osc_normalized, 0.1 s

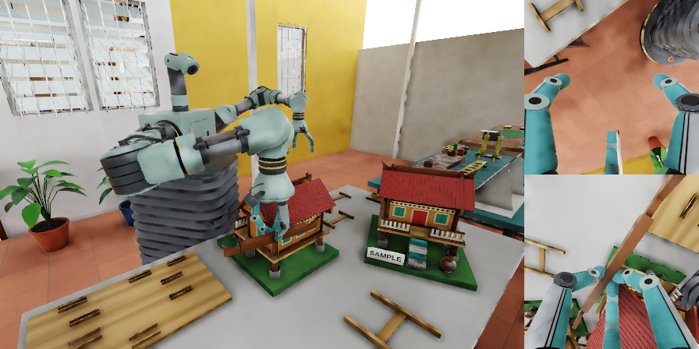R 490 -397 205, 1 0 -100, -70 71 -1, 9, tips 0 -19 147, 7 6 144, -8 6 144. L 435 379 216, 0 0 -100, -60 -80 -1, 129, tips 0 73 146, 63 -36 146, -63 -36 147. Base. Camera 612 -908 530, -26 91 -33, 96 27 -2

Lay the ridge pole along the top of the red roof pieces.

[-0.006, 0.116, 0.086, -0.001, -0.001, 0.021, 1.00, 0.000, 0.000, 0.000, 0.001, 0.005, 0.006, -0.006, -0.001, 0.000, 0.000, 0.000, 0.000, 0.000, 0.000, 0.000, -0.82, 0.000, 0.000, 0.000, 0.000, 0.000, 0.000, 0.000, 0.000, 0.000, 0.000, 0.000, 0.000]
